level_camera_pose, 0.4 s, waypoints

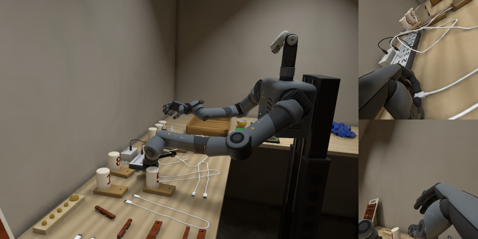R -34 346 1386, -33 37 -87, -82 -57 7, 34, tips 17 22 124, 26 72 125, 6 72 125, -13 40 67. L -113 609 1176, 0 100 0, 32 0 -95, 0, tips 16 -34 106, 25 -56 108, 6 -44 67, -13 -40 59. Base. Camera 607, 1 26 97, 100 -3 0
R491587596467537413418443507034t500500500i500500500m500500500r500500500 L472652544500600500532500405000t500500500i500500500m500500500r500500500 B500500500

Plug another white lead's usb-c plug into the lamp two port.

Rm500499500 L472650544500600500532500405000t502492497i499509495m500499496r500499499
